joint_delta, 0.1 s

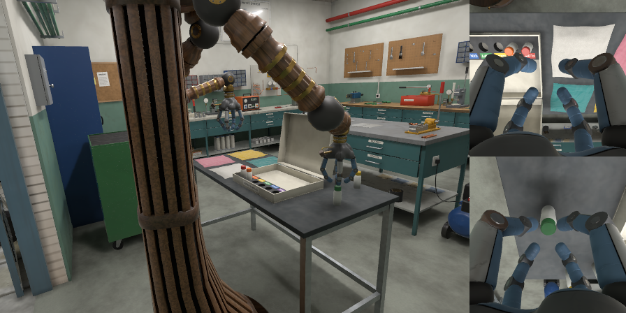R joints 6 43 -74 68 41 -84 -6, 644 99 128, 0 0 -100, 44 90 0, 48, tips 0 -34 178, 34 0 177, 0 33 177, -34 0 177. L joints -40 -51 81 129 53 -107 -39, 231 624 328, 0 0 -100, -90 44 0, 56, tips 0 37 179, 38 0 179, 0 -38 179, -38 0 179. Torso joints 624. Base. Camera -19 -1036 590, 15 95 -26, 98 -17 -5

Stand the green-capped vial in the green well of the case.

R489495502473496522491490t500508497i489500495m500488495r511500495 L500500500500500500500501t500501500i501500500m500501500r499500500
